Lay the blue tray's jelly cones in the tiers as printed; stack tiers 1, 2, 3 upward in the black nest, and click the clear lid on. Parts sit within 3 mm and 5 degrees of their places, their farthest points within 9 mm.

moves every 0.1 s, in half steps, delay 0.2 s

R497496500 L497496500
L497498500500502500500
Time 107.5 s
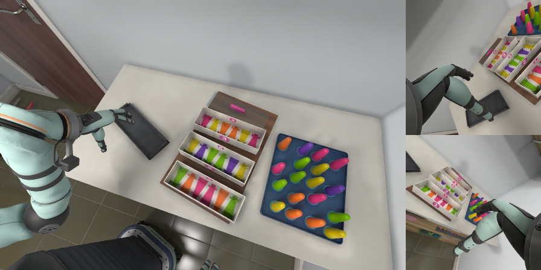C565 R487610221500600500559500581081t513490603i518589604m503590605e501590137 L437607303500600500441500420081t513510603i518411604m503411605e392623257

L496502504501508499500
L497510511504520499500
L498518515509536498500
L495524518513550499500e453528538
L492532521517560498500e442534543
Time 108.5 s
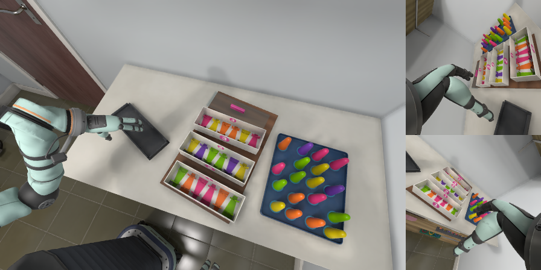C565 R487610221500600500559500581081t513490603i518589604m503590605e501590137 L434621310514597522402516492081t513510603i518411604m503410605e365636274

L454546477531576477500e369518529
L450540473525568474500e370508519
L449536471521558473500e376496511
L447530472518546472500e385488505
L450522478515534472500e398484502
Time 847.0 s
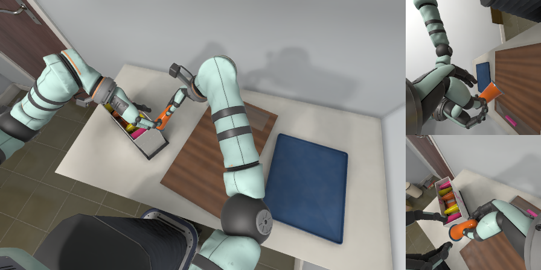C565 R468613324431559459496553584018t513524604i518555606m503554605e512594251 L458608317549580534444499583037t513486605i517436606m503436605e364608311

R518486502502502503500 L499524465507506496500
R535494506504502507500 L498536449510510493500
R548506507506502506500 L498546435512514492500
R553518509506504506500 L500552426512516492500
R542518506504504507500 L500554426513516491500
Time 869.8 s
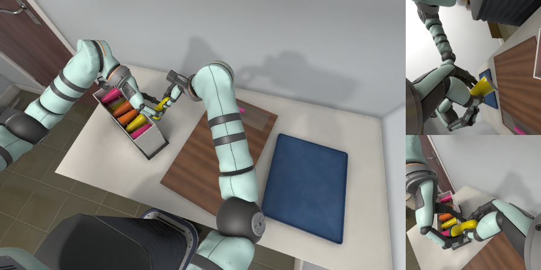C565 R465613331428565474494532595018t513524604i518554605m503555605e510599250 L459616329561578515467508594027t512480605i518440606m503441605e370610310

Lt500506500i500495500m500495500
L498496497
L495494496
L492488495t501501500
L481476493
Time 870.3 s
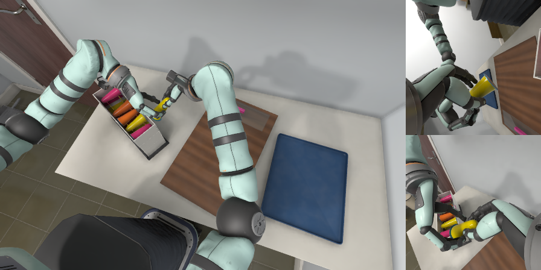C565 R465613331428565474494532595018t513524604i518554605m503555605e510599250 L459616329561578515467508594038t512486605i518435606m503435605e370610310

L473468491
L476470492
L481476493
R501498497 L490484495
L498490497
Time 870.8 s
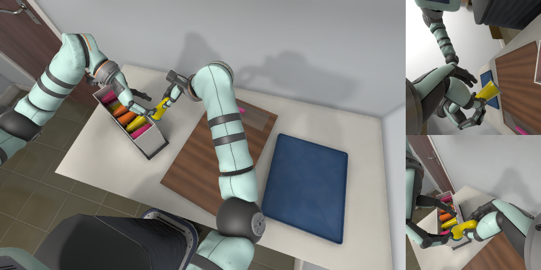C565 R465613331428565474494532595018t513524604i518554605m503555605e510599250 L453610328561577515467508594038t513486605i518435606m503435605e365607312

hold
R501496497
L498498497
hold
Lt500498500i500503500m500503500
R509498492502500499500 L496498500499500503500t500495499i499504499m500501499
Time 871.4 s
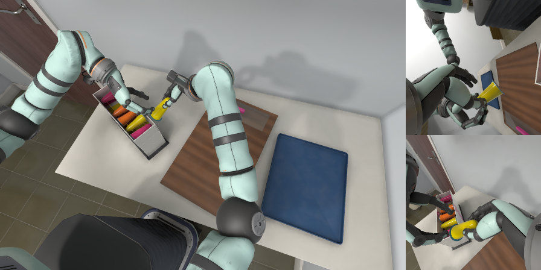C565 R466613331428565474494532595018t513524604i518554605m503555605e510599250 L453609328561578515467508594038t513486605i518435606m503435605e364607312

R521500484502500496500e508510490 L492502505502498506500t500498500i500503500m500502500e503498501
R542506473505500490500 L482506512504494509500i500501500
R562510463506500484500 L471510518504490514500
R577510453507498481500 L463512524506488520500
R586512449507498481500 L459516529505488523500
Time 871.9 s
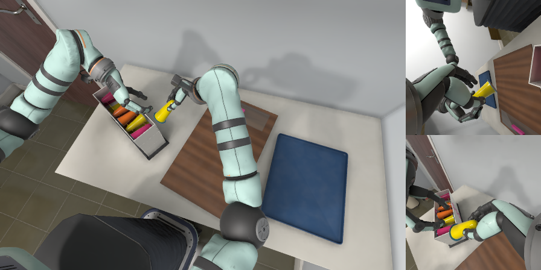C565 R472614328432569476496529596018t513524604i518554605m503555605e515602245 L449611330556581518464505593033t513483605i518438606m503437605e362606313

R591516446508498478500 L456518531505488523500
R591516446508498478500 L456516531507488522500
R591516446508498478500e534508442 L457516533508486523500
R591516446508498478500e528510444 L457518533505486523500
R591516446508498476500 L454518532505488523500
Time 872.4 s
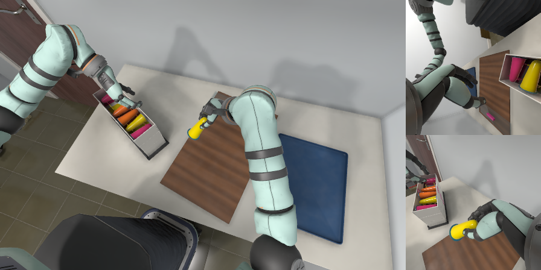C565 R497619314447583481500522598018t513524604i518554605m503555605e528604228 L437616339536589528454491588033t513484605i518438606m503438605e355600315

R590516447508498476500 L456518531506488524500
R591514446508498478500 L457518533508486523500
R591516446508498478500 L457518533507486522500
R590516447508500478500e511510447 L454518532505488523500
R588516445508500478500 L456518531505488523500
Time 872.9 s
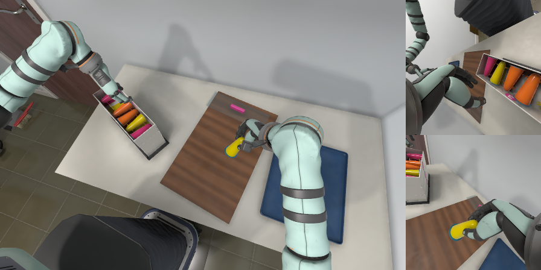C565 R524625300466593488503514599018t513524604i518554605m503555605e535605211 L425622349512592536446475581033t513484605i518438606m503438605e351595316

R588516445508498476500 L457518533508486523500
R590516447508498476500 L455518534508486523500
R588518448508498478500 L457518533505488523500
R583520448508498478500e496512464 L457518533505488523500
R568526458505500482500e492518472 L455520534508486523500
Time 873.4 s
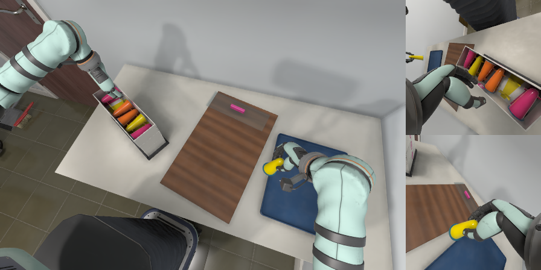C565 R550630285487599496504505600018t513524604i518554605m503555605e536607196 L412628359487590541444459572033t513484605i518438606m503438605e350592317

R551536469503500486500 L456520531507486522500
R530548480503500491500 L461518528506490520500
R513556491 L467516523505492516500
R504560495501500497500 L478516514504494509500
R499562498 L487514506502496506500
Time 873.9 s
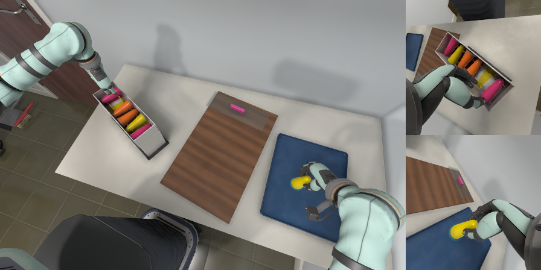C565 R565642277499600500503500600018t513524604i518554605m503555605e533613190 L400634368465583543446444563033t513484605i518438606m503438605e352591317

R496558498 L492510503
R496550498 L496506500501500502500
R497536499 L499504498
R497522499
R497508499
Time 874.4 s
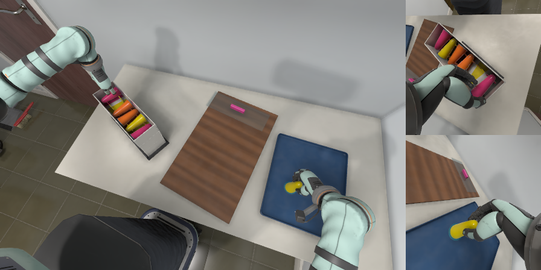C565 R566658277500600500503500600018t513524604i518554605m503555605e529619191 L398638370460581543447441561033t513484605i518438606m503438605e353592317

hold
hold
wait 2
R499500498 L500500496
R499504498 L501504494
R496508498 L505512490
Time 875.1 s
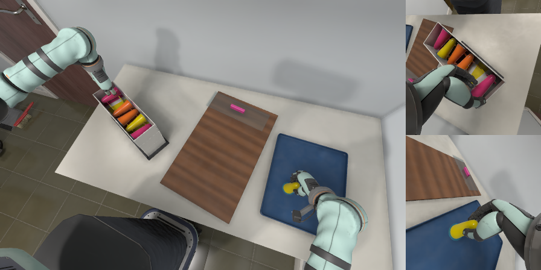C565 R566660277500600500503500600018t513524604i518554605m503555605e529620191 L398638370460581543447441561033t513484605i518438606m503438605e353592317

R496514498 L507518486
R497518499 L508520487e508522495
R497520499498500501500 L505524492
R497522499 L498524497
R497520499 L494522502
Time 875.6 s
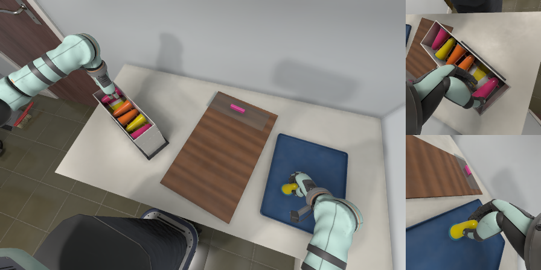C565 R565665277500600500503500600018t513524604i518554605m503555605e528622192 L400643367460581543447441561033t513484605i518438606m503438605e354597316

R497518499 L493520504
R497516499 L492516505
R499514498 L490514507
R499508498 L492510505
R497504499 L494506502
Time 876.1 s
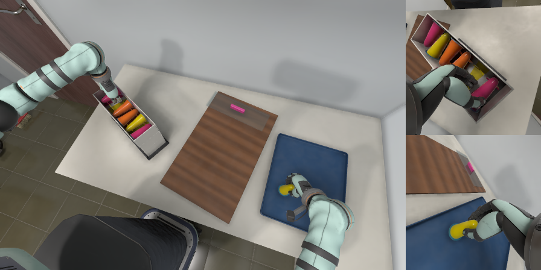C565 R565671277499600500503501600018t513524604i518554605m503555605e526623194 L399649369460581543447441561033t513484605i518438606m503438605e355599315

R497502499 L496502500
hold
R499496498 L497498499
hold
hold
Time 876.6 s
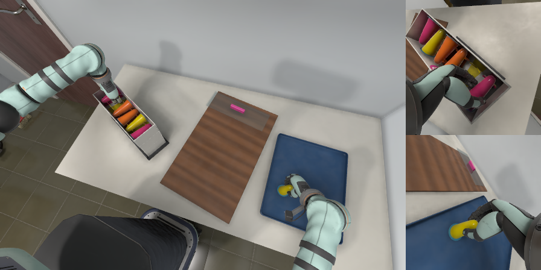C565 R565673277499600500503501600018t513524604i518554605m503555605e526624194 L398651370460581543447441561033t513484605i518438606m503438605e355600315

hold
hold
hold
R497496499
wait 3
Rt501504499i500497499m500499499
R499498498t499500500i500499500m500499500
Rt500499500i500501500m500501500
Rt500498500i500502500m500502500
Rt500498500i500503500m500503500
Rt500497500i500503500m500503500
Rt500492500i500508500m500507500
Rm500507500
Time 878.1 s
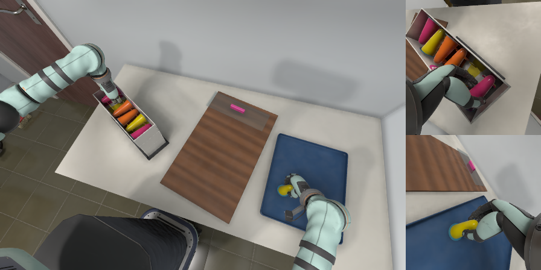C565 R565673277499600499503501600024t513521604i518558605m503558605e526624194 L398651370460581543447441561033t513484605i518438606m503438605e355600315

hold
R497494499
R497488499
R499478498
R498462497
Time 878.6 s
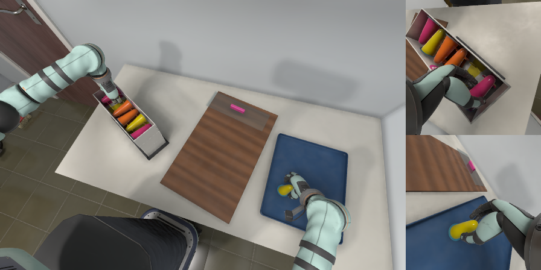C565 R565672277499600499503501600038t513514604i518564605m503565605e526624194 L398651370460581543447441561033t513484605i518438606m503438605e355600315

R498448497
R499452498
R499462498e505492504
R497476499
R497488499
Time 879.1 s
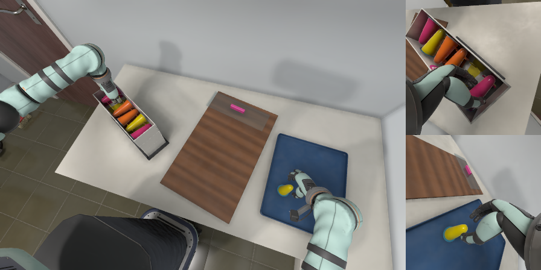C565 R565662277500600500503500600038t513514604i518564605m503565605e528621192 L398651370460581543447441561033t513484605i518438606m503438605e355600315

R499494498
hold
R499496498
hold
Lt500497500i500504500m500503500
Lt500495500i500506500m500505500
Lt500495500i500506500m500505500
Lt500498500m500505500
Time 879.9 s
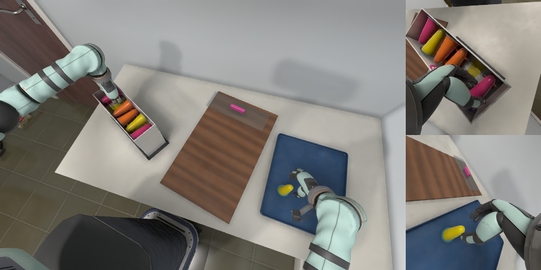C565 R565661277499600500503500600038t513514604i518564605m503565605e528620192 L398651370460581543447441561031t513483605i518440606m503439605e355600315

L499498498t500496499i500503499m500500499
Lt500491498i500505498m500501499
Lt501487497i499507498m500502499
hold
Lt501487497i499508498m500504499
Li500508498
L498496497
L496492498
L495488496
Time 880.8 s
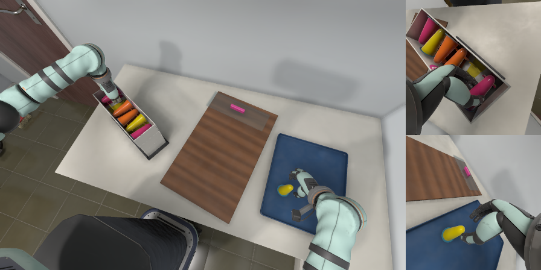C565 R565661277499600500503501600038t513514604i518564605m503565605e528620192 L398651370460581543447441561024t513480604i518444605m503443605e355600315

L497488495
L495490496
L496490498
hold
hold
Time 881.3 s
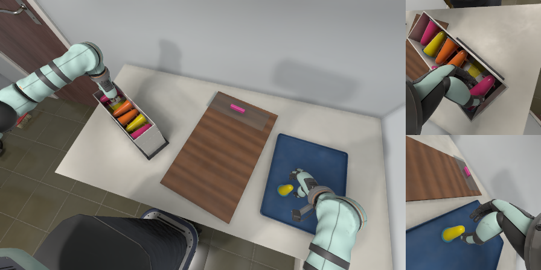C565 R565661277499600500503500600038t513514604i518564605m503565605e528620192 L397649369460581543447441561024t513480604i518444605m503443605e354599315

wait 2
L498492497
L498486497
L499476498
R496494498501500502500 L499464498
R491488497504500502500 L502446496500498500500
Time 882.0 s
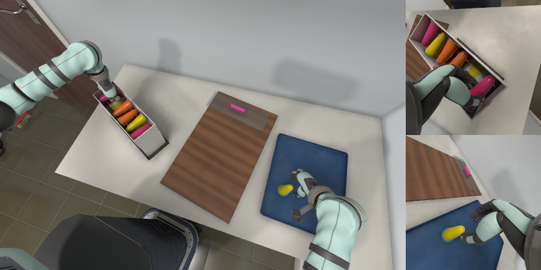C565 R565661277499600500503501600038t513514604i518564605m503565605e528620192 L397647369460581543447441561024t513480604i518444605m503443605e353598316

R483482496508498502500 L506436491499494498500
R474474493512496504500 L522438479495490496500
R468466492516494506500 L542448466491484494500
R466462491519494507500 L559462455487476492500
R463458491522494508500 L570474445486470490500
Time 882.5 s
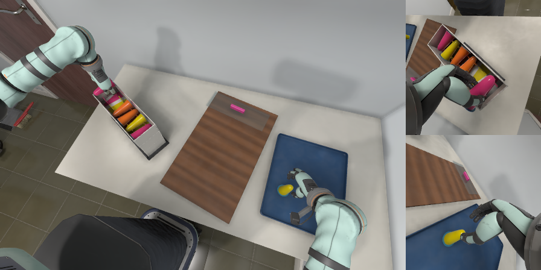C565 R561656276497600507501494600038t513514604i518564605m503565605e528621187 L401633366459583539443444560024t513480604i518444605m503443605e354590318

R460458490522492508500 L576482441486468490500
R459460491522492508500 L580486439485468488500
R459460491520492509500 L579486437484468486500
R459458491520492509500 L579486437484468486500
R460458493522492508500 L579486437485468488500
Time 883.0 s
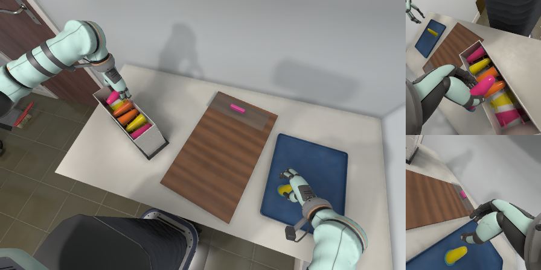C565 R550646275489596526496474596038t513514604i518564605m503565605e524624178 L422628350459590516423457547024t513480604i518444605m503443605e362588319

R460460493520494506500 L577486438485466488500
R460458490519494507500 L577486438484466486500
R460458490520492509500e479518490 L577486438484468486500e536516493
R459460491522492508500 L577486438485468488500e538518492
R460460493522492508500 L577488438485466488500
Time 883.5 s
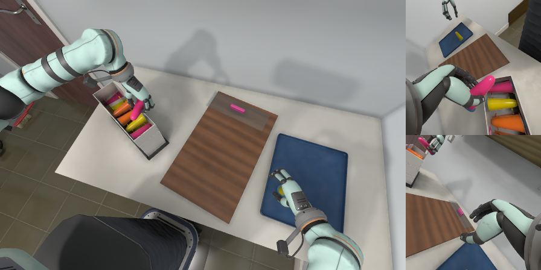C565 R540635273481589542492456589038t513514604i518564605m503565605e519628172 L444625332468594491408471525024t513480604i518444605m503443605e371589318

R460458493522492508500 L577488438484466486500
R459460491520492509500 L575486439484468486500
R457460492520492509500 L576486437485468488500
R458460494522492508500 L576488437485466488500
R460460493520494506500 L577488438486466485500
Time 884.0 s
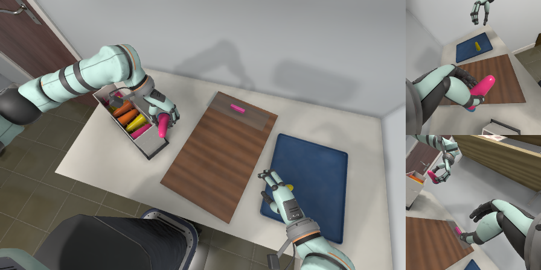C565 R529624272472577557490439578038t513514604i518564605m503565605e513632170 L467622315484594469402483498024t513480604i518444605m503443605e381592316

R460460493520494506500 L576488437486468485500
R457460492522492508500 L576488437485468488500
R460460493520492509500 L572486439487468487500
R463464495519492507500 L566488443487470487500
R468468495515494505500 L557490451489474490500e540514474
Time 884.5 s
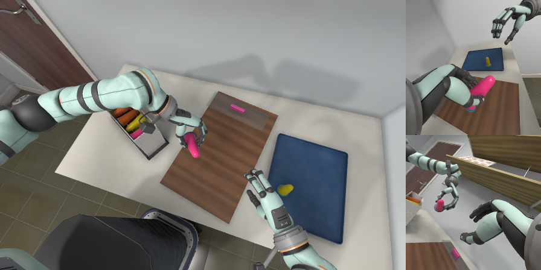C565 R518613270463563569490424564038t513514604i518564605m503565605e507637169 L489619297505589455405490470024t513480604i518444605m503443605e393594311

R476478496510496505500 L539492468493482493500
R483486496507498503500 L521494481497488495500
R490492499504498500500 L509496492
L501496497501498497500
R497496499
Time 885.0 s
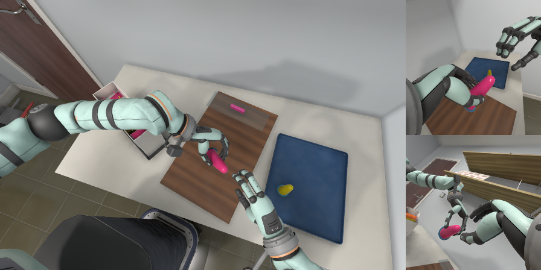C565 R512607269458554573490417555038t513514604i518564605m503565605e504639171 L502617287519585450412493454024t513480604i518444605m503443605e400596307

hold
hold
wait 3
L494498499
hold
L496496500
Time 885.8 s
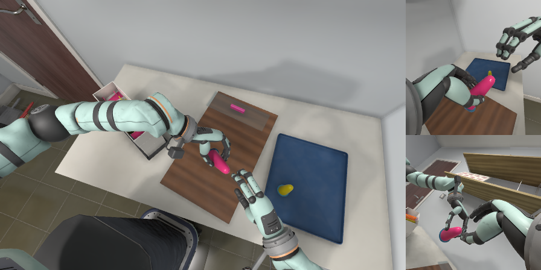C565 R512607269458553573490417555038t513514604i518564605m503565605e504639171 L502617287520584451412494453024t513480604i518444605m503443605e400596307

hold
hold
R493500504t500505500i500495500m500495500
R490504511
R484512520499498503500m500495500
R479520530t500504500m500499500
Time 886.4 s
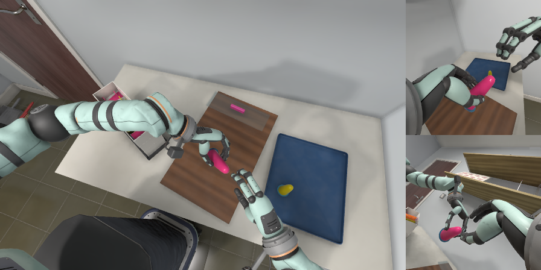C565 R511607270458553573490417554034t513516604i518562605m503563605e503640172 L501617288520585451412494453024t513480604i518444605m503443605e400596307

R475522535t500501500i500499500m500499500e480516532
R477522534t500503500i500498500m500499500e480514532
R481518526t499500500i500499500e485510524
R485510517
R491504508t500499500i500501500
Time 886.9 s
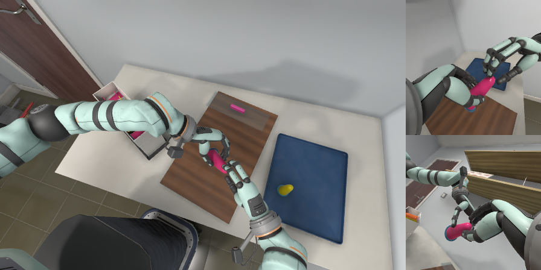C565 R506614279456553573491417555026t513520605i518559605m503559605e499643179 L501617288520584451412494453024t513480604i518444605m503443605e400596307

R495500503
hold
hold
R496498498500498500500t500503500i500498500m500498500
Rt500505500i500495500m500495500
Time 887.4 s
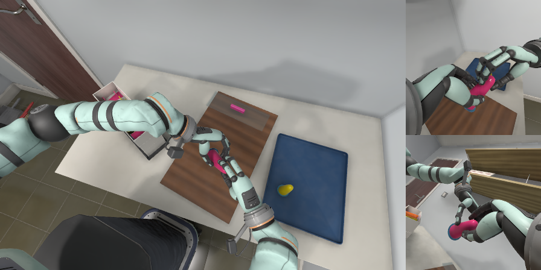C565 R505615281456553573491417555027t513520605i518559605m503559605e498644180 L502617288520585451412494453024t513480604i518444605m503443605e400596307

R497498499t500505500
Rt500505500i500495500m500495500
Rt500500499i500499500m501500500
Rt500505498i500497499m500499499
Rt501510497i499495498m500498499
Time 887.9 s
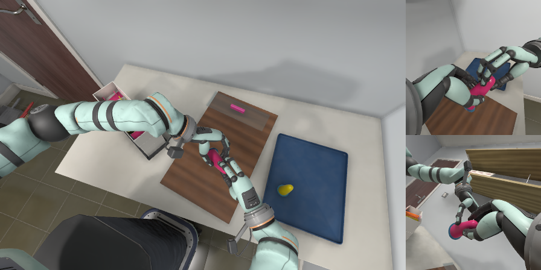C565 R505615281456553573490417555019t513523605i518555606m503555606e498644180 L501617288520585451412494453024t513480604i518444605m503443605e400596307

Rt501512497i499493498m500496499
Rm500496499
Ri500492498
hold
hold
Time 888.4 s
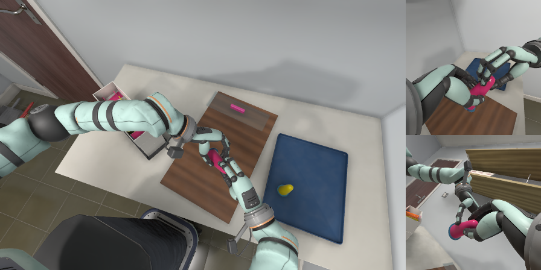C565 R505615281456553573490417555017t513525604i518555605m503555605e498644180 L501617288520585451412494453024t513479604i518444605m503443605e400596307

R497498499m500496498
hold
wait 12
Lt500494499i500504499m500502500
Lt500501500i500501500m500501500
L496494498i500499500m500499500
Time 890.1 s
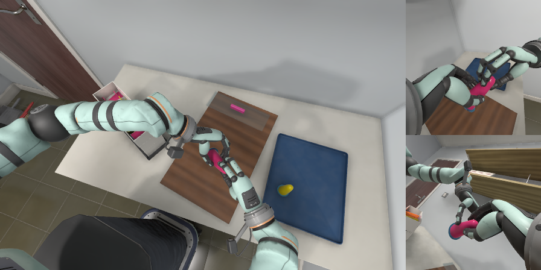C565 R505615281456553573490417555017t513525604i518555605m503555605e498644180 L501617288520585451412494453024t513479604i518444605m503443605e400596307

Lt500502500i500498500m500498500
L497496499t500502500i500498500m500497500
Lt500503500i500497500m500497500
Lt500505500i500494500m500495500
Lt500504500i500494500
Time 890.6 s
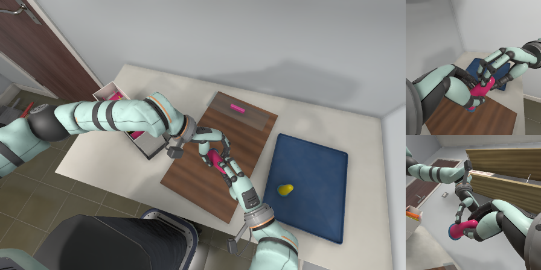C565 R505616281456553572490417555017t513525604i518554605m503555605e498644180 L501617288520585451412494453029t513482605i518442606m503440605e400596307

L496492500
L493486504t500501500
L492474513
L489464519
L489466519
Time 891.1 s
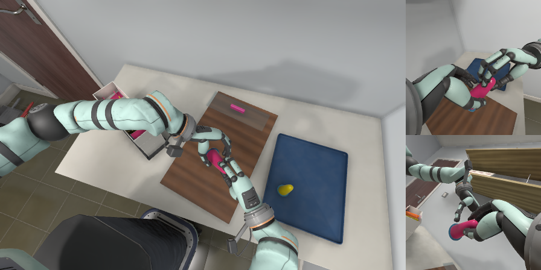C565 R505615281456553572490417555017t513525604i518554605m503555605e498644180 L501615288520584450412494453038t512486605i518435606m503435605e399594308

L492474513
R496496498 L494482506
L495490503
R497496499
hold
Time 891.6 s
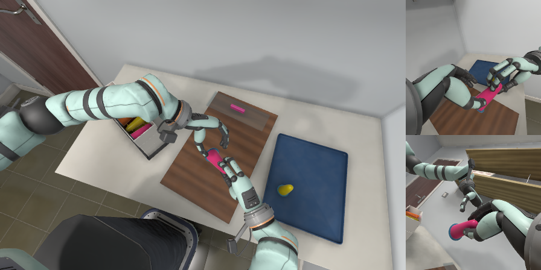C565 R505615281456553572490417555017t513525604i518554605m503555605e498644180 L500609292520584451412494453038t512486605i518435606m503435605e398591309

hold
hold
R496492498 L493502504499502498500t500497500i500502500m501501500
R496486498 L487510513498506497500t501492499i500505499m501503499
R496478500 L478524529497510492500t500497500i500502500m500501500
R494472502 L468536542496516486500t500501500m500501500
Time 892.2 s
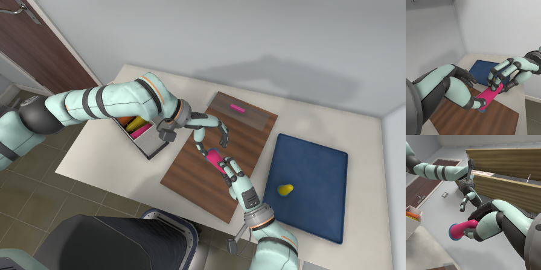C565 R505615281456553572490417555017t513525604i518554605m503555605e499643180 L499610293520584450411494454037t512485605i518436606m503436605e397593309

R488470503501496497500 L460544552496520483500t500503500
R480470506503494493500 L455550560495522482500t500502500
R473474510503492491500 L456554562495522482500
R470478512502490489500 L456554562495522482500
R470480510501490490500 L459548555496520483500
